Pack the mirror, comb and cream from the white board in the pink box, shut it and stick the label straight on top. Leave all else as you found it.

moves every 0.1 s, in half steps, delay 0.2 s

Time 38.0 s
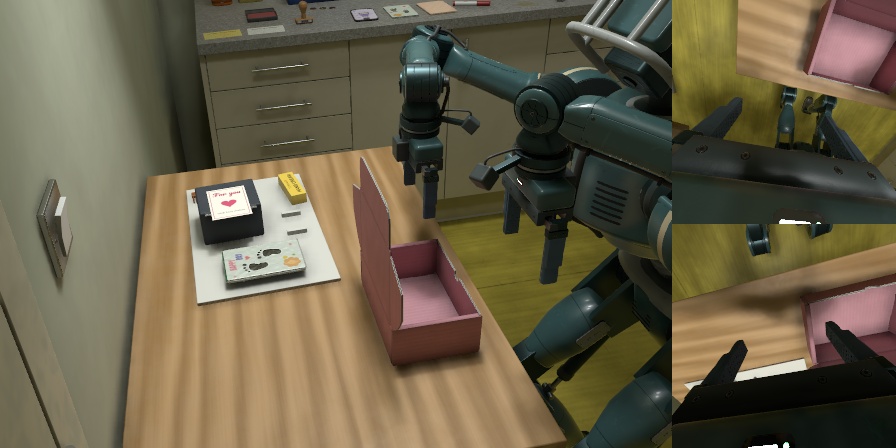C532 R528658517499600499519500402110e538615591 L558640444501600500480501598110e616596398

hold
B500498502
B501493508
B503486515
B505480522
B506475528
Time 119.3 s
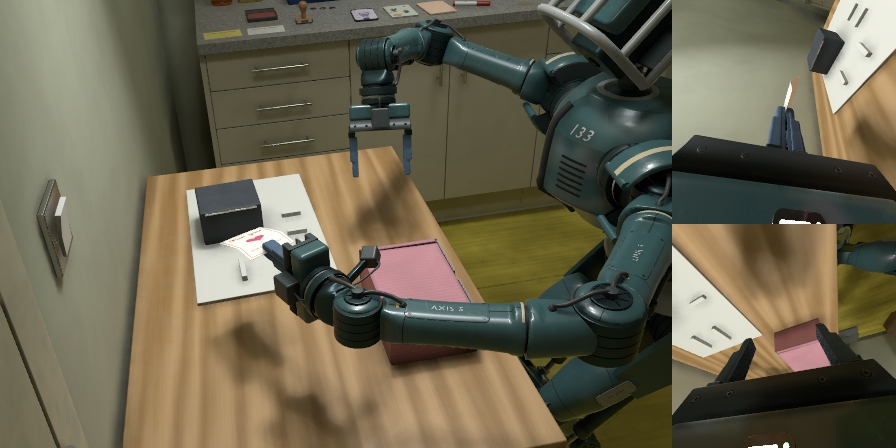C532 R513656534502591460600500504085e542623623 L470647460439505579503600496000e578643412

B493505528
B497503513
B498502508
B498504515
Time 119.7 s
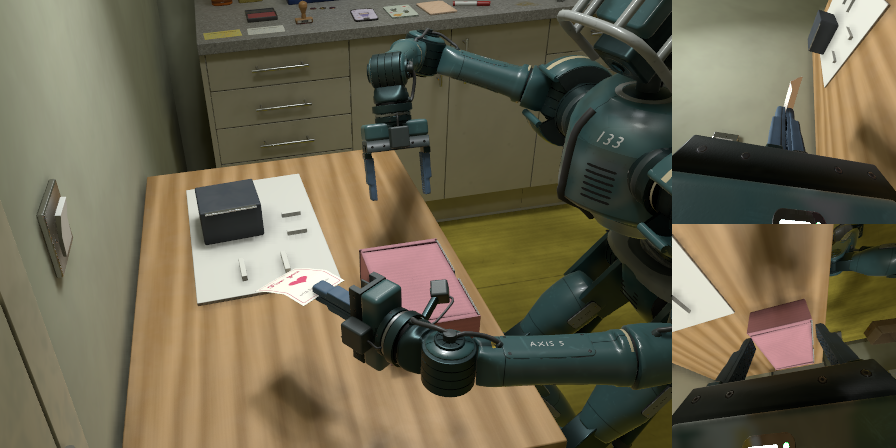C532 R520656516507592460598500517085e537623608 L487646436429505570503600497000e601643404

B496509530
B493514545
B491517557
B490519565
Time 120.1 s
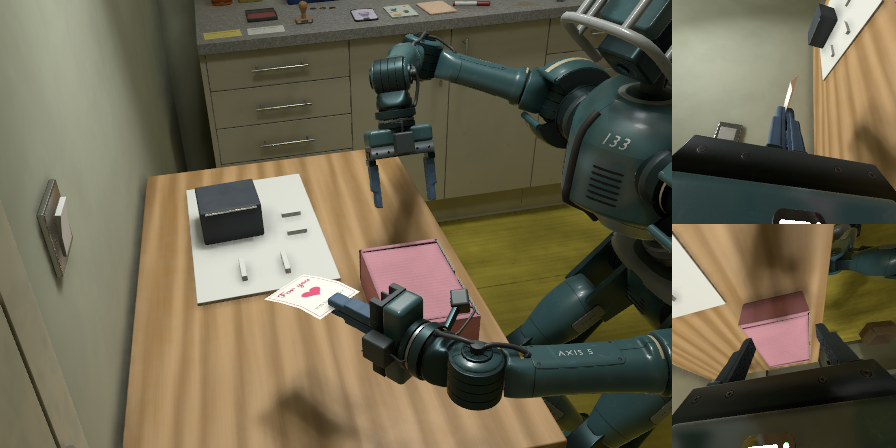C532 R522656509509591460597500522085e535623602 L493647428426505567503600497000e609643400

B489521570
B489521572
B489521571
B490519567
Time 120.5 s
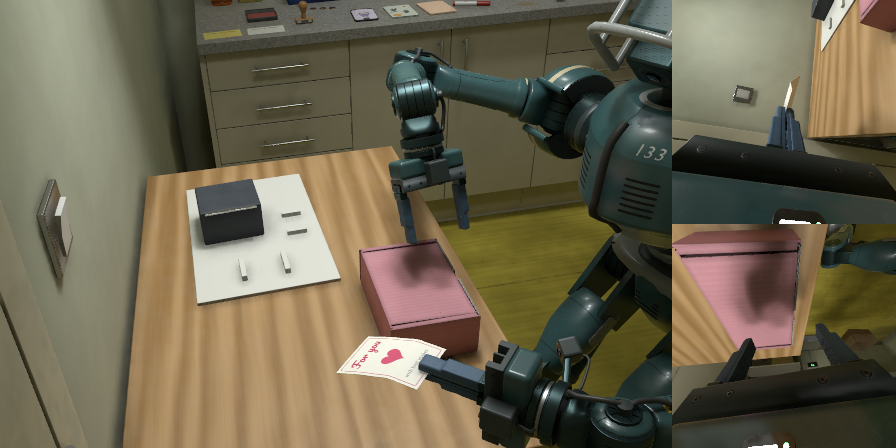C532 R535656482516591463591500540085e530623575 L522647396414505551504600497000e641643391

B491517560
B492515550
B494512538
B497507524
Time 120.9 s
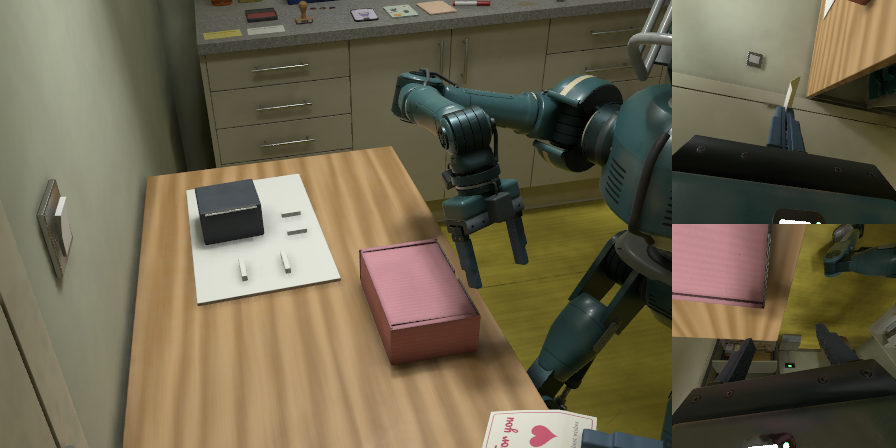C532 R554656455523592467581500558085e530623546 L559647369406505533504600498000e676643389

hold
hold
hold
hold
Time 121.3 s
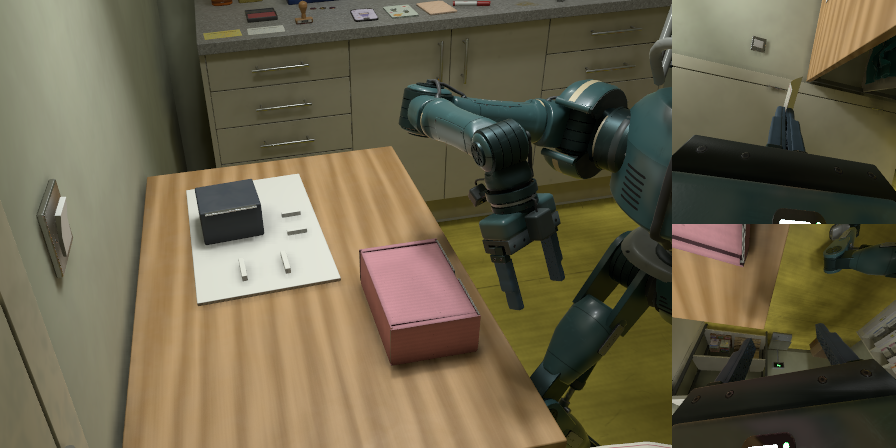C532 R563656446526592469576500565085e531623534 L575647360403505525504600499000e690643389

hold
R485500506502498501460 L495500512
R466498513503496505460 L489502528500498500500
R440496524506494509460 L481504551500494500500
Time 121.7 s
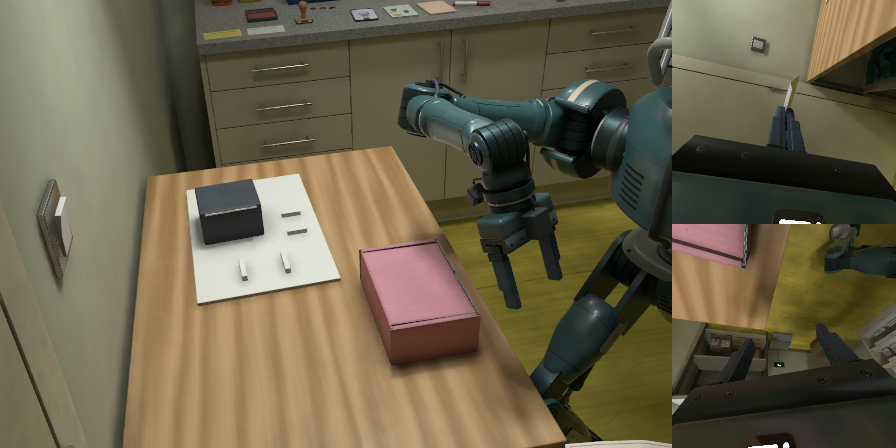C532 R563656447526591469577500564085e531623535 L574647361403505525504600499000e689643389

R416494533511492509460 L474506571500492500500
R395492541514488513460 L464506590500490500500
R381492544514486515460 L459508602500490500500
R376492548515488517460 L457510609500490500500
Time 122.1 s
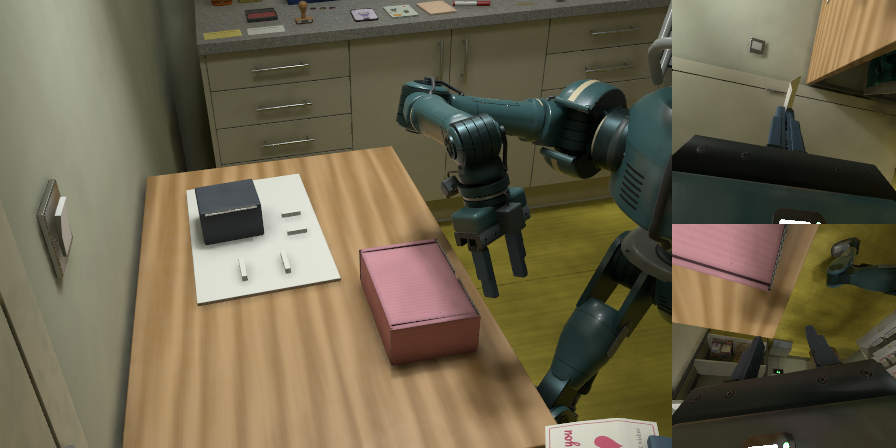C532 R550655452522594475574501568054e531623537 L570647371403505522504600499000e692644390

R374492548515488517464 L457510609500488500500
R376490548515486517500 L459508608500488500500
R378490547515486517500 L458508607500488500500
R389492542513488517500 L458508607500488500500
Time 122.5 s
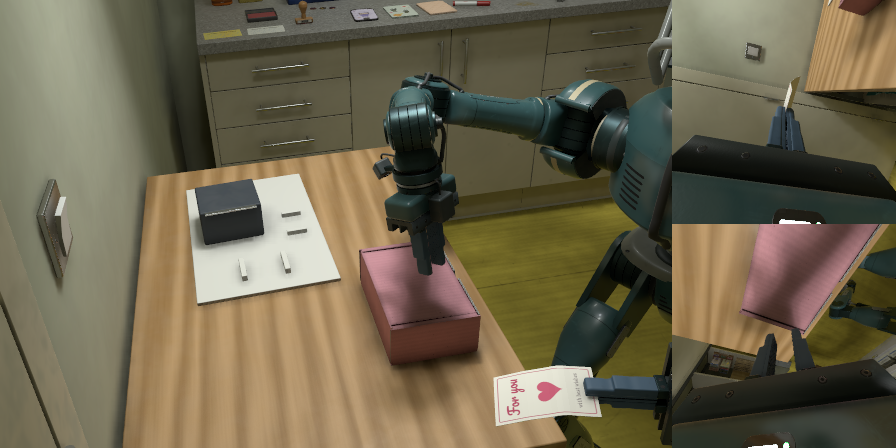C532 R524653462513598487566501575018e531621539 L561649394401505513505600499000e690644390

R404494536512490515500 L456508607500488500500
R430494525509492510500 L458510607500488500500
R454496514506494507500 L458510607502488499500
R477498506 L458510607502488499500
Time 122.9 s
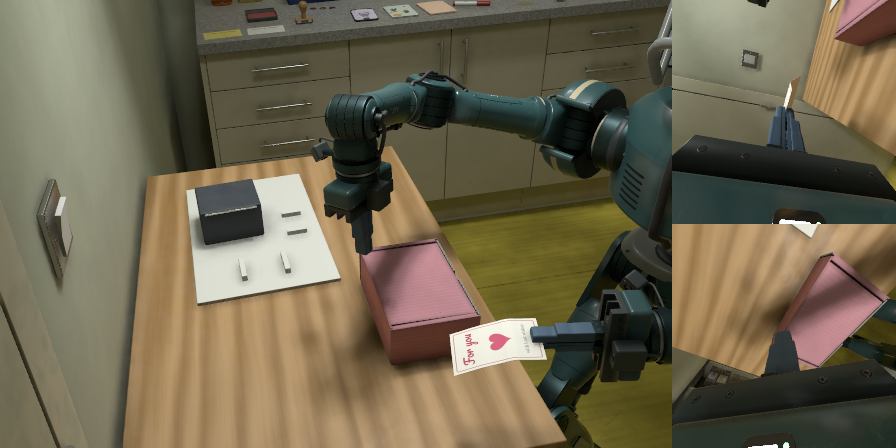C532 R500652471503600497559500581000e532619535 L551651418400505505505600499000e677642389

L459508608500488500500
L458508607500488500500
L458508607500488500500
L458508607500488500500
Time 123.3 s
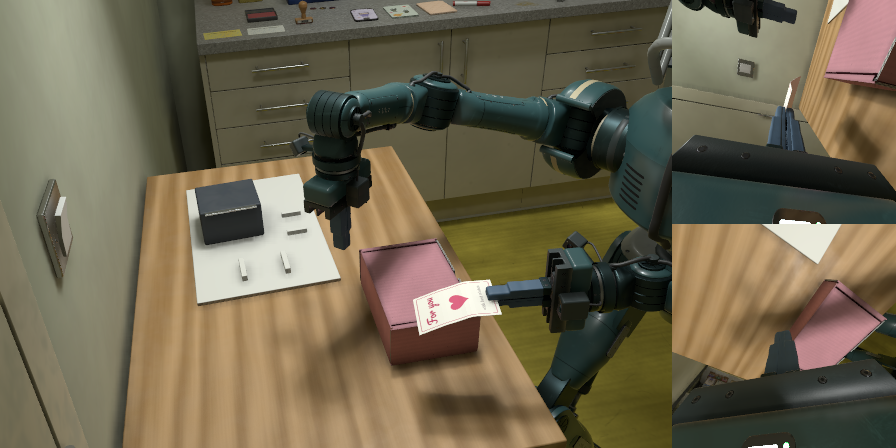C532 R494651473501600500557499582000e533619532 L542653442400505496505600500000e653644394

L460510606500488500500e394514583
L463508595500490500500e412512582
L470506581501492502500e432506572
L480504557501494502500e455508556
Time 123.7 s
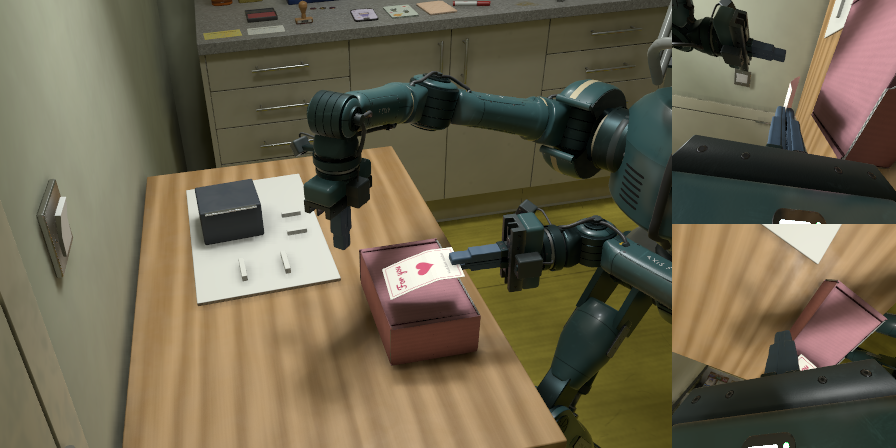C532 R494651473500600500557500582000e533619532 L533655465401505487505600500000e629648409

L487504535e474504534
L494500516e490502515
Le497502505
hold
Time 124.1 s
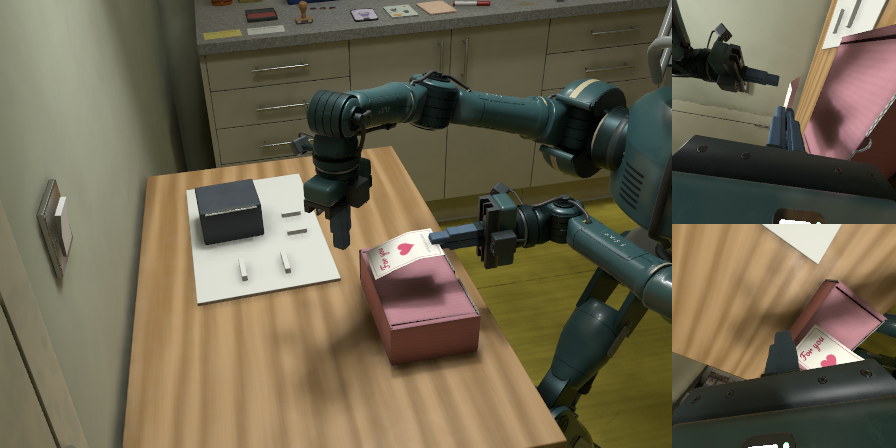C532 R494651473500600500557500582000e533619532 L528656478402504482504600500000e618649421

hold
R506504500 L502506499501500498500
R515508502 L502510501501500496500
R526514503 L505516503500500494500
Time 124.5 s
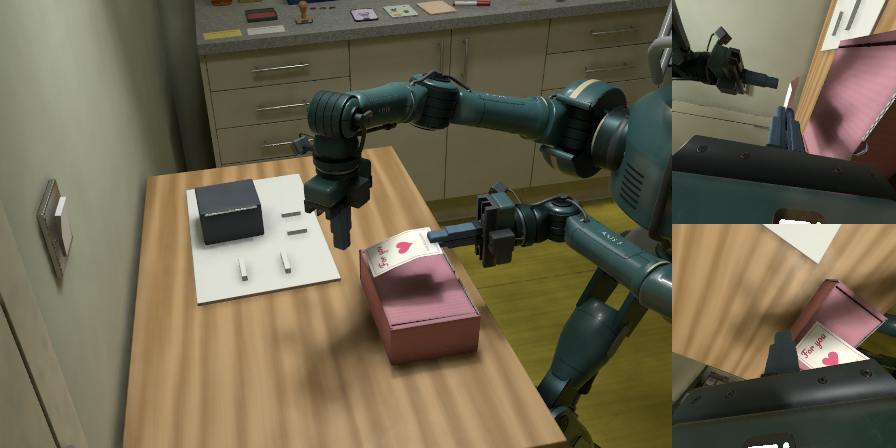C532 R494651473500600500557500582000e533619532 L528656479402504483504600500000e617650422

R535520505 L509524504502498491500
R541524506 L511528503503498489500
R543526505 L511530503503500487500
R543526505 L511530503503500487500
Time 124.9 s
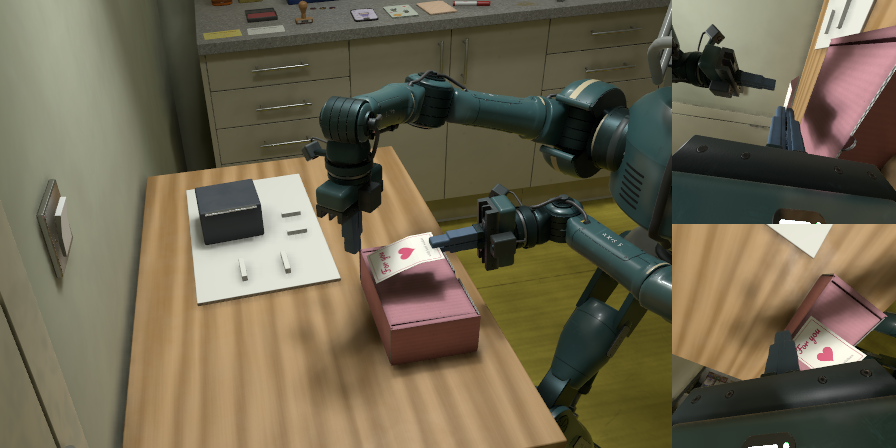C532 R499654474500600500557500582000e531620538 L529659480402509482509600502000e617651422

R538522504500498500500 L509530504501498489500
R528516503 L509530504501498489500
R517510502 L509526504501500489500
R509506502 L507520502502500491500e500500500
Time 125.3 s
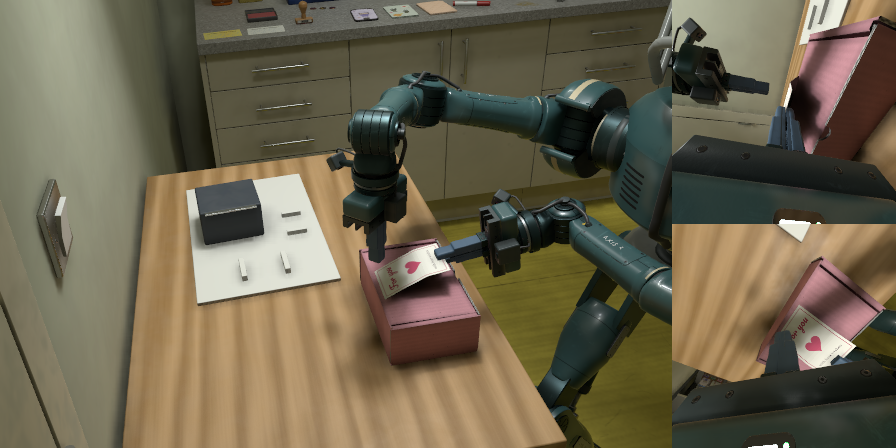C532 R508659475500600500557500582000e530623544 L532666480403518482517598503000e617653423

L504512501e498494501
L502506501501500498500e499500502
Le500500500
hold
